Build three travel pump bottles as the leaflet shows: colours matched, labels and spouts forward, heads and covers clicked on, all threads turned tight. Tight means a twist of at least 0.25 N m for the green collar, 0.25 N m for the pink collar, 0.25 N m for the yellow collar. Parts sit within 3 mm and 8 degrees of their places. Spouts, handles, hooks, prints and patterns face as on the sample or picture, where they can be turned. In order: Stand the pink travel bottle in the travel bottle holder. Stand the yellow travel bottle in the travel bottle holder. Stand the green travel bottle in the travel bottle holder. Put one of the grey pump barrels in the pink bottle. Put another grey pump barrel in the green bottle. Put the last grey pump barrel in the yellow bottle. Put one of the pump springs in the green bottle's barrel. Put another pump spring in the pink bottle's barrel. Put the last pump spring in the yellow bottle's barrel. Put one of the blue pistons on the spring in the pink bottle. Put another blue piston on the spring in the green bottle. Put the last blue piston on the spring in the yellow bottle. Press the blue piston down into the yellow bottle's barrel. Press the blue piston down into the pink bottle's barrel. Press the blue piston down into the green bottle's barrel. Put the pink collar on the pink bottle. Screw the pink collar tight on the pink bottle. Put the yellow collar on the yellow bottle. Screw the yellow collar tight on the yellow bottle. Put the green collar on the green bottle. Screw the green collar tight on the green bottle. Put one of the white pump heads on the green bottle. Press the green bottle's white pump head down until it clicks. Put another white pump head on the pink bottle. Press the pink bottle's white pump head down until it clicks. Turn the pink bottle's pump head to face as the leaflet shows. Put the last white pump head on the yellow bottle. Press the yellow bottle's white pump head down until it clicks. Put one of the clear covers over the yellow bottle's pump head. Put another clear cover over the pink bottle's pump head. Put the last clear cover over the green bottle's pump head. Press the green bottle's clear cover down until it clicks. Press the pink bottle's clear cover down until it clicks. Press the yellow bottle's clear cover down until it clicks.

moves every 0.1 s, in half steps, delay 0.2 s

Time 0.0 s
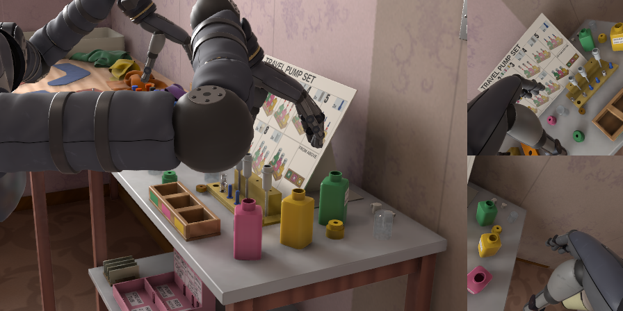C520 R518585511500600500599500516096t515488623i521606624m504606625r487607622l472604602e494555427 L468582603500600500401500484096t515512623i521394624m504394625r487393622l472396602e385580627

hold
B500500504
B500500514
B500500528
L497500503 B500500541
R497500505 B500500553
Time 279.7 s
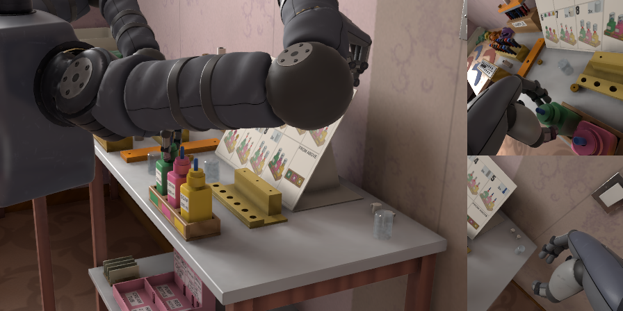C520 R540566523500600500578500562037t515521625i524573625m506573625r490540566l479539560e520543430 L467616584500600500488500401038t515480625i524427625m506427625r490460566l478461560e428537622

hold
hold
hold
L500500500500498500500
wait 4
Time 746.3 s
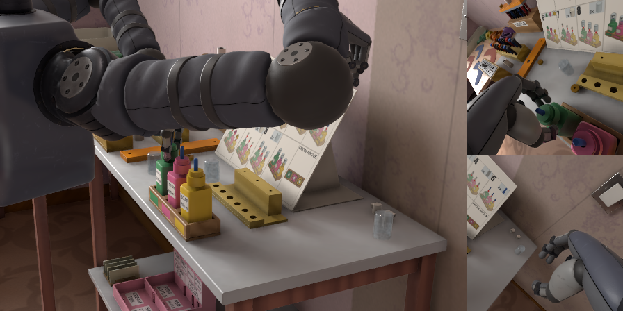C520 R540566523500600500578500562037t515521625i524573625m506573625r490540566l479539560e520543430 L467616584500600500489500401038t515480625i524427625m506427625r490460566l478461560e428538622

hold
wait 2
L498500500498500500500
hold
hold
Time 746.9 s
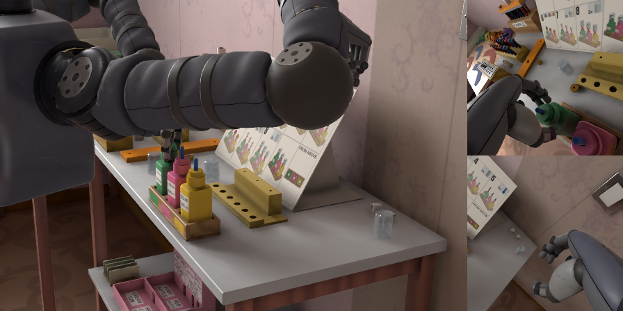C520 R540566523500600500578500562037t515521625i524573625m506573625r490540566l479539560e520543430 L467616584500600500488500401038t515480625i524427625m506427625r490460566l478461560e428538622

hold
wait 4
L500500500501500498500
hold
hold
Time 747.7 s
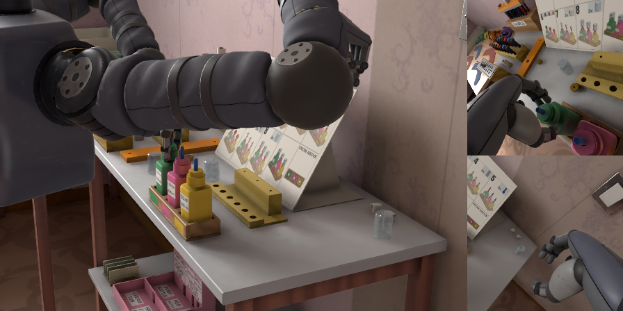C520 R540566523500600500578500562037t515521625i524573625m506573625r490540566l479539560e520543430 L467616584500600500488499401038t515480625i524427625m506427625r490460566l478461560e427538622

hold
hold
L502498500500498502500
hold
hold
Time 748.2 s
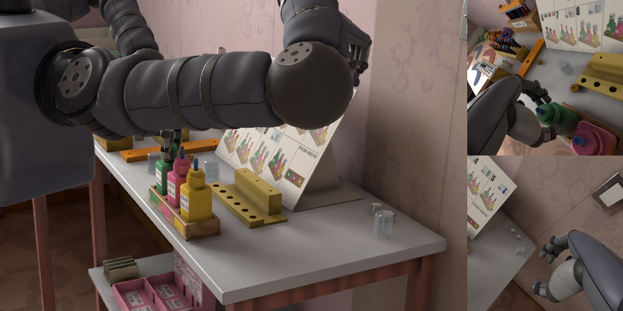C520 R540566523500600500578500562037t515521625i524573625m506573625r490540566l479539560e520543430 L467616584501600500488500401038t515480625i524427625m506427625r490460566l478461560e428538622

hold
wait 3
L498500500498502500500
L496502501
hold
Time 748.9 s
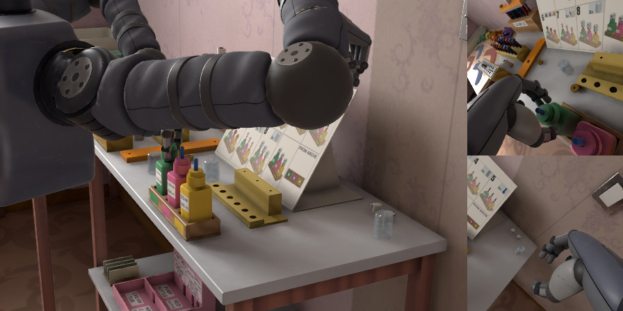C520 R540566523500600500578500562037t515521625i524573625m506573625r490540566l479539560e520543430 L467616584500600500489500401038t515480625i524427625m506427625r490460566l478461560e428538622

hold
hold
hold
hold
L502498500
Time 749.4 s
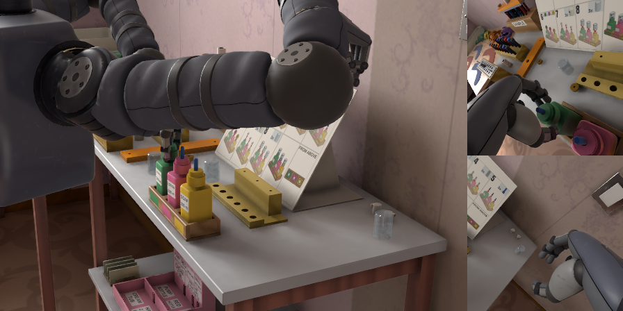C520 R540566523500600500578500562037t515521625i524573625m506573625r490540566l479539560e520543430 L467616584500600499488499401038t515480625i524427625m506427625r490460566l478461560e427538622

L502498500501500498500
hold
L500500500
hold
hold
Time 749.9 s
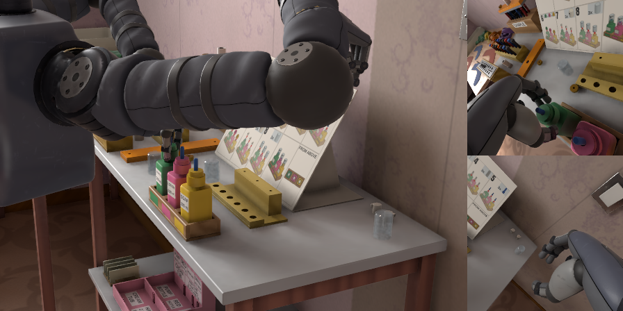C520 R540566523500600500578500562037t515521625i524573625m506573625r490540566l479539560e520543430 L467616584501600500488500401038t515480625i524427625m506427625r490460566l478461560e428538622

hold
hold
L500500500500500502500
L498500500
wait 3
L500500500
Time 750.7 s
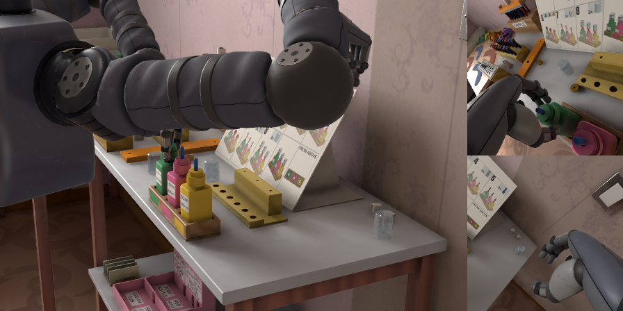C520 R540566523500600500578500562037t515521625i524573625m506573625r490540566l479539560e520543430 L467616584500600500488500401038t515480625i524427625m506427625r490460566l478461560e428538622

hold
hold
L500500500498498500500
hold
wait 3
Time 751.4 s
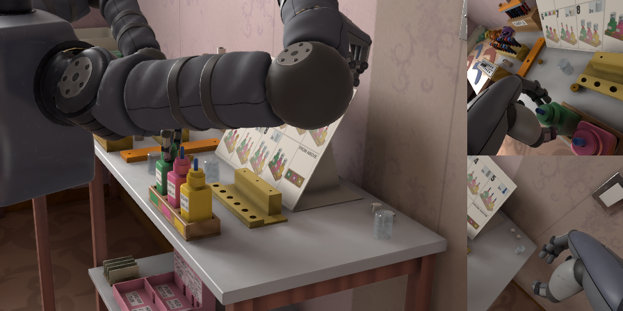C520 R540566523500600500578500562037t515521625i524573625m506573625r490540566l479539560e520543430 L467616584500600499489499401038t515480625i524427625m506427625r490460566l478461560e428538622

L500500500502502500500
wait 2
L498500500
hold
L498500499500500498500
hold
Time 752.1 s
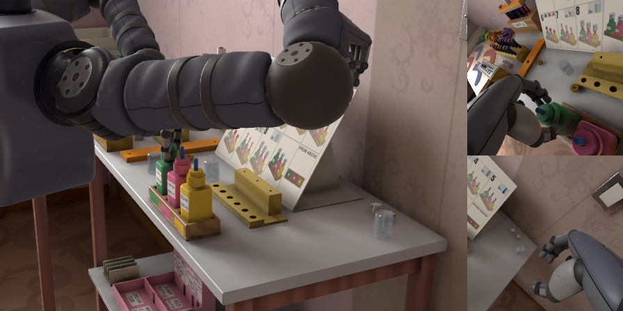C520 R540566523500600500578500562037t515521625i524573625m506573625r490540566l479539560e520543430 L467616584500600500488500401038t515480625i524427625m506427625r490460566l478461560e428538622

hold
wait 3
L500500502
L502500501
hold
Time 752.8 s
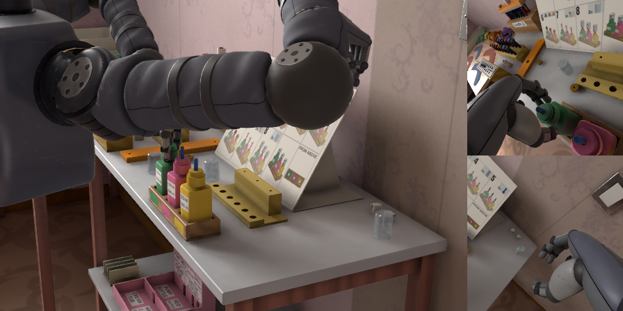C520 R540566523500600500578500562037t515521625i524573625m506573625r490540566l479539560e520543430 L467616584501600500488500401038t515480625i524427625m506427625r490460566l478461560e428538622

hold
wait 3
L498498500499498502500
hold
hold
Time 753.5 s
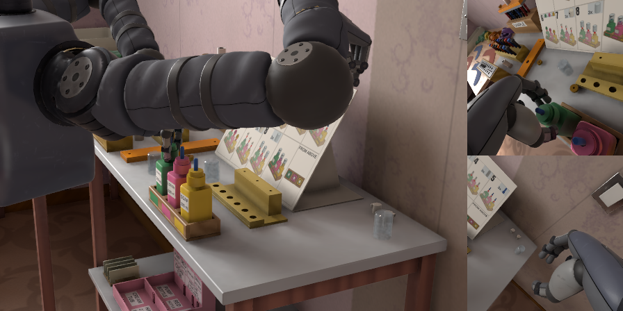C520 R540566523500600500578500562037t515521625i524573625m506573625r490540566l479539560e520543430 L467616584500600500488500401038t515480625i524427625m506427625r490460566l478461560e428538622

L500500498
hold
L500500500
hold
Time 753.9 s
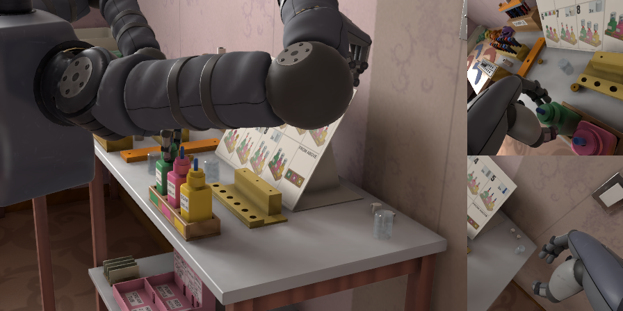C520 R540566523500600500578500562037t515521625i524573625m506573625r490540566l479539560e520543430 L467616584500600499489499401038t515480625i524427625m506427625r490460566l478461560e428538622

hold
hold
L500500500502502500500
hold
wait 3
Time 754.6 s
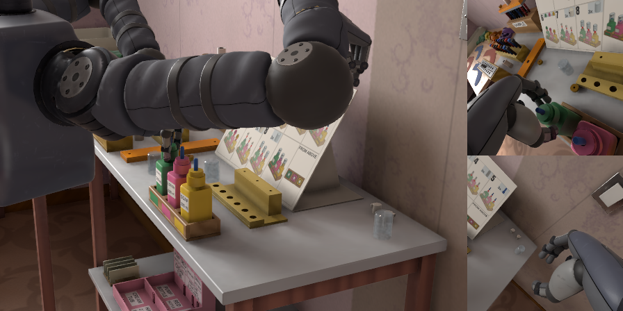C520 R540566523500600500578500562037t515521625i524573625m506573625r490540566l479539560e520543430 L467616584500600500488500401038t515480625i524427625m506427625r490460566l478461560e428538622

hold
hold
hold
hold
L499502502500500498500
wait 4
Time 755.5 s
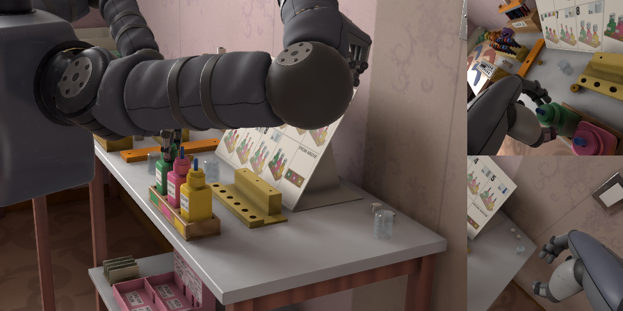C520 R540566523500600500578500562037t515521625i524573625m506573625r490540566l479539560e520543430 L467616584501600500488500401038t515480625i524427625m506427625r490460566l478461560e427538622

hold
L500498498
L500498498500498500500
hold
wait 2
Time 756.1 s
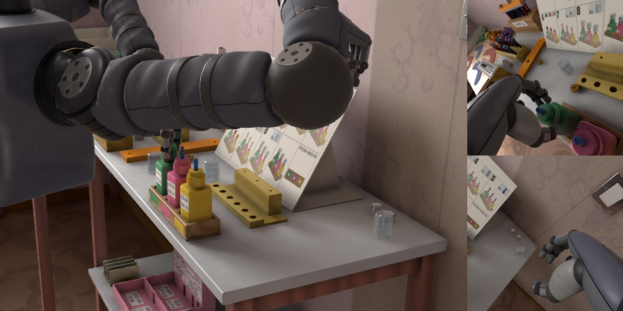C520 R540566523500600500578500562037t515521625i524573625m506573625r490540566l479539560e520543430 L467616584500600500489500401038t515480625i524427625m506427625r490460566l478461560e428538622

hold
L500500500499502502500
hold
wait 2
L500500500
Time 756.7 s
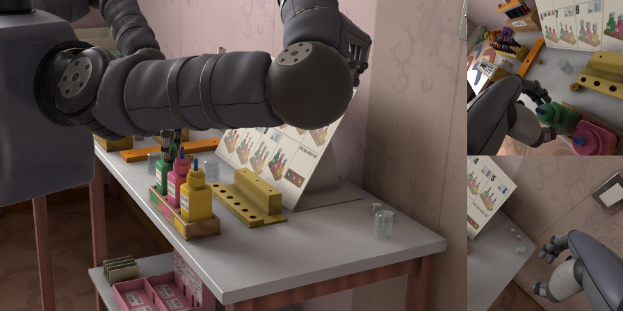C520 R540566523500600500578500562037t515521625i524573625m506573625r490540566l479539560e520543430 L467616584499600499488499401038t515480625i524427625m506427625r490460566l478461560e428538622

L500500500502500500500
hold
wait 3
L500500500500500498500
hold
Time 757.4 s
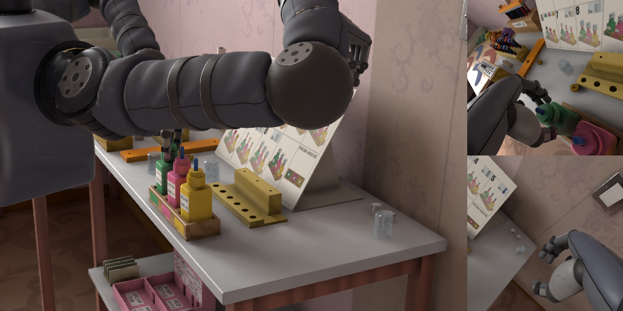C520 R540566523500600500578500562037t515521625i524573625m506573625r490540566l479539560e520543430 L467616584500600500488500401038t515480625i524427625m506427625r490460566l478461560e428538622

hold
hold
hold
L499500502
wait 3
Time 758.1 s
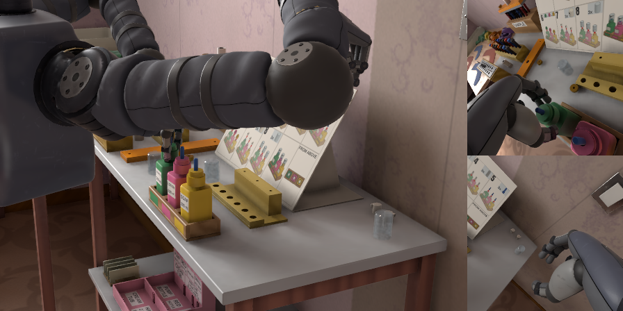C520 R540566523500600500578500562037t515521625i524573625m506573625r490540566l479539560e520543430 L467616584500600500488500401038t515480625i524427625m506427625r490460566l478461560e428538622

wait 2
L500498498
hold
L500498498500498502500
L500500500
L500500500500500500500
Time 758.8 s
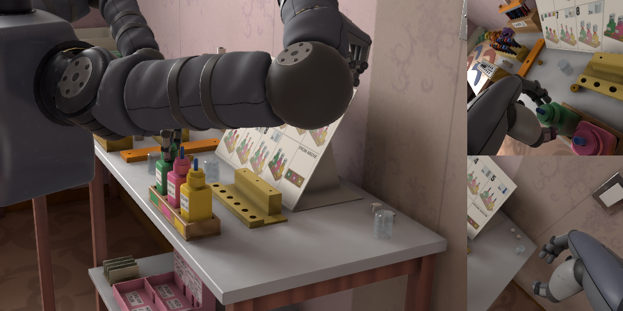C520 R540566523500600500578500562037t515521625i524573625m506573625r490540566l479539560e520543430 L467616584500600500488500401038t515480625i524427625m506427625r490460566l478461560e428538622

hold
hold
hold
hold
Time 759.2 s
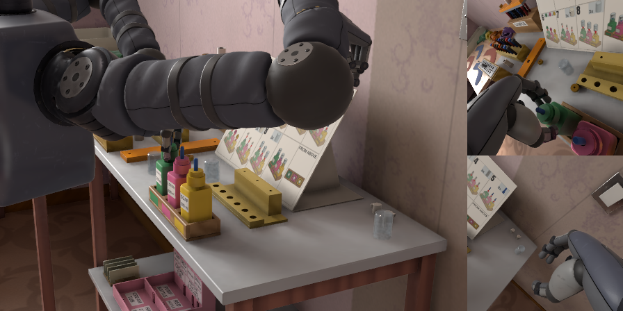C520 R540566523500600500578500562037t515521625i524573625m506573625r490540566l479539560e520543430 L467616584500600500489500401038t515480625i524427625m506427625r490460566l478461560e428538622

hold
L500502502500502498500
hold
L498500500
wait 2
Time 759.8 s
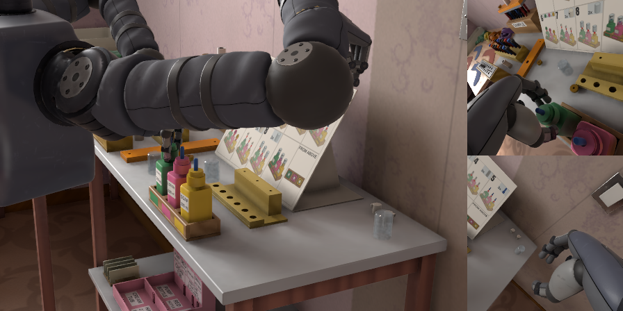C520 R540566523500600500578500562037t515521625i524573625m506573625r490540566l479539560e520543430 L467616584501600500488500401038t515480625i524427625m506427625r490460566l478461560e427538622

L500500500
hold
hold
L500500500500498502500
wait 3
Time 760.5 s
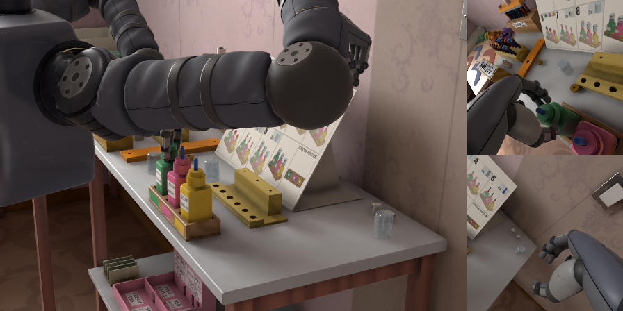C520 R540566523500600500578500562037t515521625i524573625m506573625r490540566l479539560e520543430 L467616584500600500489500401038t515480625i524427625m506427625r490460566l478461560e428538622

hold
hold
L500500498500502500500
hold
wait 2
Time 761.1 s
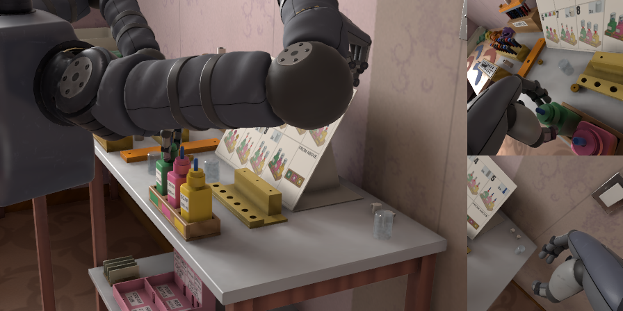C520 R540566523500600500578500562037t515521625i524573625m506573625r490540566l479539560e520543430 L467616584500600500488500401038t515480625i524427625m506427625r490460566l478461560e428538622

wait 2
L500500502
L500500502498498499500
hold
L500500500500500500500
hold
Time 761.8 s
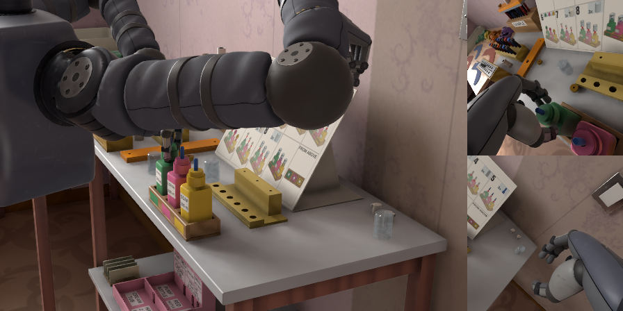C520 R540566523500600500578500562037t515521625i524573625m506573625r490540566l479539560e520543430 L467616584500600499489499401038t515480625i524427625m506427625r490460566l478461560e427538623

hold
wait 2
L498498500
hold
hold
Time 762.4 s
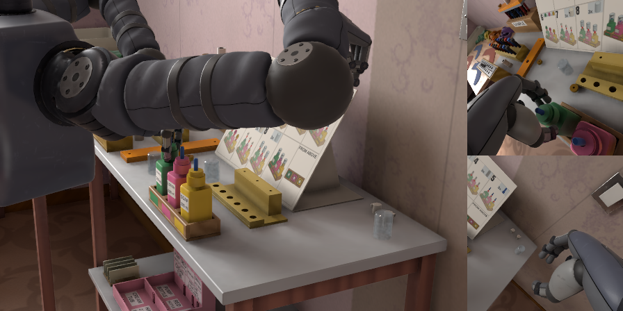C520 R540566523500600500578500562037t515521625i524573625m506573625r490540566l479539560e520543430 L467616584500600500489500401038t515480625i524427625m506427625r490460566l478461560e428538622

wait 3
L500500500502500500500
hold
L500502498
hold
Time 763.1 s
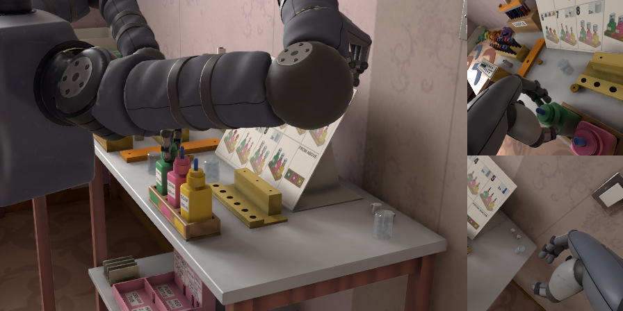C520 R540566523500600500578500562037t515521625i524573625m506573625r490540566l479539560e520543430 L467616584500600500489500401038t515480625i524427625m506427625r490460566l478461560e428538622

hold
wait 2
L500498500500502502500
hold
L499498502498500500500
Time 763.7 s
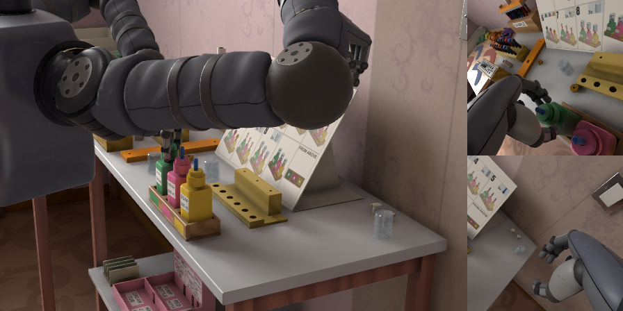C520 R540566523500600500578500562037t515521625i524573625m506573625r490540566l479539560e520543430 L467616584500600500489500401038t515480625i524427625m506427625r490460566l478461560e428538622

hold
hold
hold
hold
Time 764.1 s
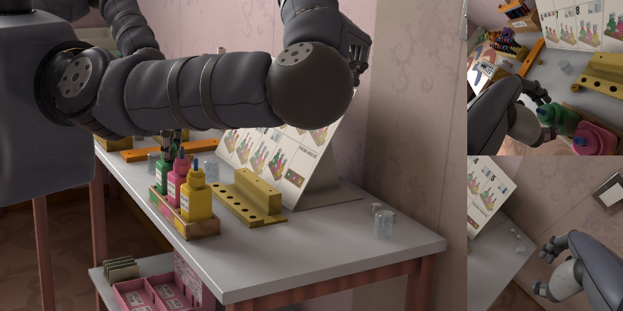C520 R540566523500600500578500562037t515521625i524573625m506573625r490540566l479539560e520543430 L467616584500600500488500401038t515480625i524427625m506427625r490460566l478461560e427538623

hold
hold
L500502500
L501502498502500500500
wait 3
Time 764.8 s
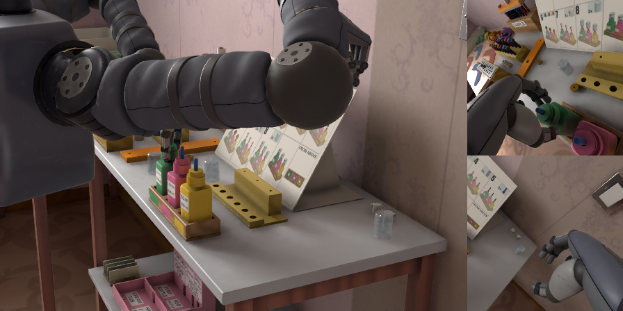C520 R540566523500600500578500562037t515521625i524573625m506573625r490540566l479539560e520543430 L467616584500600500488500401038t515480625i524427625m506427625r490460566l478461560e428538622

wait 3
L499498502
L499498502498498499500
hold
hold
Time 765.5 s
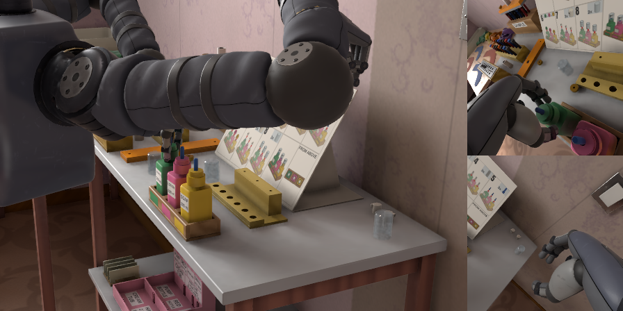C520 R541566523500600500578500562037t515521625i524573625m506573625r490540566l479539560e520543430 L467616584500600501488501401038t515480625i524427625m506427625r490460566l478461560e428538622

hold
hold
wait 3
L500500500502502501500
hold
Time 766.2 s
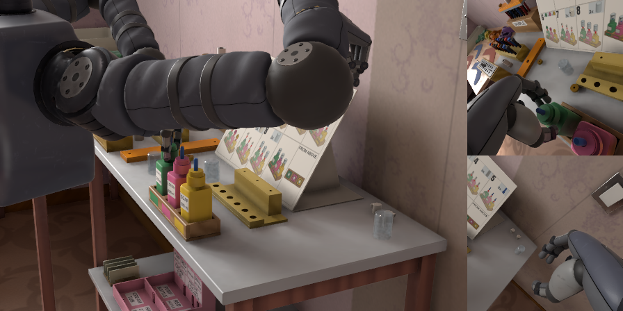C520 R540566523500600500578500562037t515521625i524573625m506573625r490540566l479539560e520543430 L467616584500600499489500401038t515480625i524427625m506427625r490460566l478461560e427538623

L500500498500500500500
hold
hold
hold
hold
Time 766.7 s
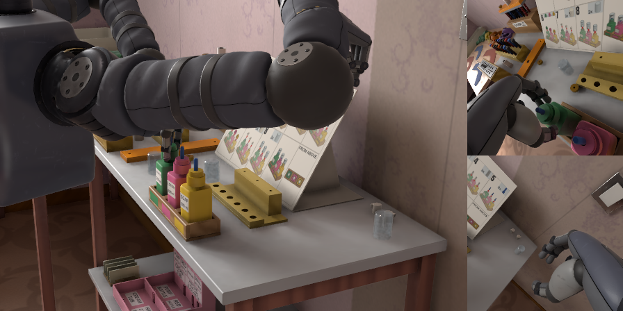C520 R540566523500600500578500562037t515521625i524573625m506573625r490540566l479539560e520543430 L467616584500600500488500401038t515480625i524427625m506427625r490460566l478461560e428538622

hold
hold
L500502502
Le500494498
L498500500
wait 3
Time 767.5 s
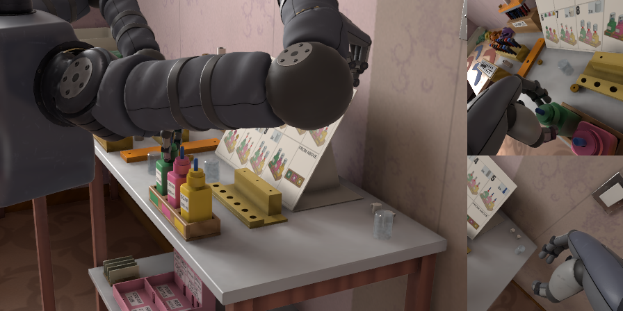C520 R540566523500600500578500562037t515521625i524573625m506573625r490540566l479539560e520543430 L467616584500600500488500401038t515480625i524427625m506427625r490460566l478461560e428537622

hold
hold
L500498498
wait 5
L500500502500500498500
hold
hold
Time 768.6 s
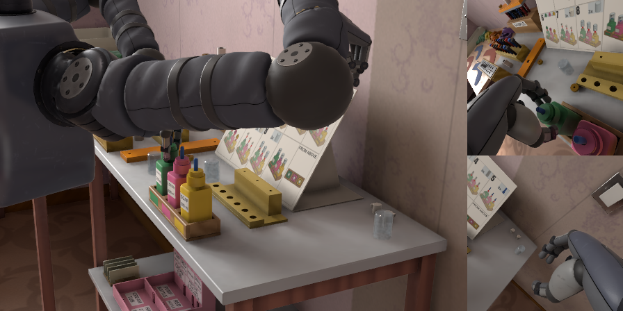C520 R540566523500600500578500562037t515521625i524573625m506573625r490540566l479539560e520543430 L467616584500600500488500401038t515480625i524427625m506427625r490460566l478461560e428537622

hold
L502500500
hold
hold
L500500500500500502500
